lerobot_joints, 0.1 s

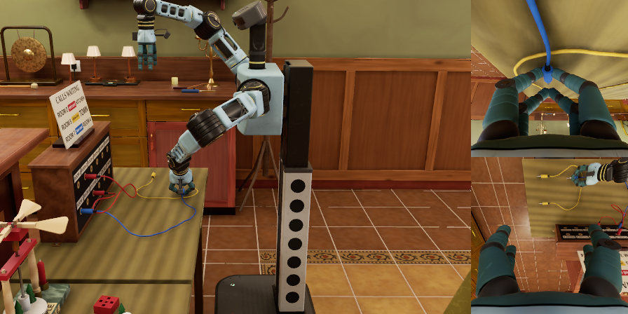R joints 144 7 -122 60 146 -102 -47, 471 -54 478, 0 0 -100, 0 100 0, 112, tips 19 -66 131, 19 66 131, -19 66 131, -19 -66 131. L joints 83 60 -124 122 88 -25 -126, 339 94 26, 3 -61 -79, 100 5 -1, 9, tips 18 10 130, 19 -16 131, -19 -6 130, -19 4 130. Torso joints 714. Base. Camera 165 1859 749, -2 -95 -32, -100 2 1
{"right_j1.pos": 143.7, "right_j2.pos": 6.6, "right_j3.pos": -121.7, "right_j4.pos": 59.6, "right_j5.pos": 145.5, "right_j6.pos": -101.8, "right_j7.pos": -46.8, "right_grip.pos": 100, "right_thumb_x.pos": 18.6, "right_thumb_y.pos": -65.8, "right_thumb_z.pos": 131.2, "right_index_x.pos": 18.6, "right_index_y.pos": 65.7, "right_index_z.pos": 131.2, "right_middle_x.pos": -18.6, "right_middle_y.pos": 65.7, "right_middle_z.pos": 131.2, "right_ring_x.pos": -18.6, "right_ring_y.pos": -65.7, "right_ring_z.pos": 131.2, "left_j1.pos": 82.7, "left_j2.pos": 60.0, "left_j3.pos": -123.7, "left_j4.pos": 122.1, "left_j5.pos": 87.6, "left_j6.pos": -24.6, "left_j7.pos": -125.7, "left_grip.pos": 8, "left_thumb_x.pos": 18.2, "left_thumb_y.pos": 9.7, "left_thumb_z.pos": 129.8, "left_index_x.pos": 18.6, "left_index_y.pos": -15.5, "left_index_z.pos": 130.7, "left_middle_x.pos": -18.6, "left_middle_y.pos": -5.8, "left_middle_z.pos": 130.3, "left_ring_x.pos": -18.6, "left_ring_y.pos": 4.4, "left_ring_z.pos": 130.5, "t1.pos": 713.9, "forward.pos": 0.0, "left.pos": 0.0, "turn_left.pos": 0.0}

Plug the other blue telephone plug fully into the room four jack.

{"right_j1.pos": 143.6, "right_j2.pos": 6.5, "right_j3.pos": -121.7, "right_j4.pos": 59.5, "right_j5.pos": 145.5, "right_j6.pos": -101.9, "right_j7.pos": -46.8, "right_grip.pos": 100, "right_thumb_x.pos": 18.6, "right_thumb_y.pos": -65.8, "right_thumb_z.pos": 131.2, "right_index_x.pos": 18.6, "right_index_y.pos": 65.7, "right_index_z.pos": 131.2, "right_middle_x.pos": -18.6, "right_middle_y.pos": 65.7, "right_middle_z.pos": 131.2, "right_ring_x.pos": -18.6, "right_ring_y.pos": -65.7, "right_ring_z.pos": 131.2, "left_j1.pos": 83.0, "left_j2.pos": 60.3, "left_j3.pos": -123.6, "left_j4.pos": 122.4, "left_j5.pos": 87.6, "left_j6.pos": -24.9, "left_j7.pos": -125.8, "left_grip.pos": 0, "left_thumb_x.pos": 18.2, "left_thumb_y.pos": -3.9, "left_thumb_z.pos": 123.0, "left_index_x.pos": 18.6, "left_index_y.pos": 8.8, "left_index_z.pos": 119.4, "left_middle_x.pos": -18.6, "left_middle_y.pos": 15.0, "left_middle_z.pos": 117.5, "left_ring_x.pos": -18.6, "left_ring_y.pos": -18.0, "left_ring_z.pos": 116.6, "t1.pos": 713.8, "forward.pos": 0.1, "left.pos": 0.0, "turn_left.pos": 0.0}
